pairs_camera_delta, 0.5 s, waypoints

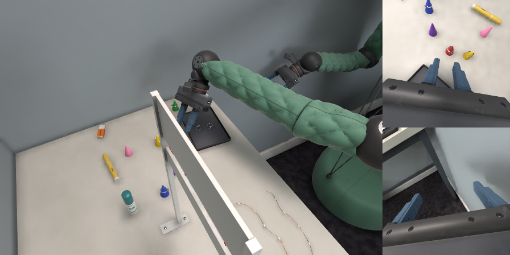R 356 -184 1224, -83 51 24, -15 -61 78, 110. L -26 -5 875, -35 90 25, -77 -43 48, 29. Camera 1506, -5 -70 -71

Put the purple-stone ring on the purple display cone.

R: position x=-1 y=+0 z=+0 | L: position x=+82 y=-35 z=+60 rotation rx=+3.5 ry=-10.0 rz=-13.9
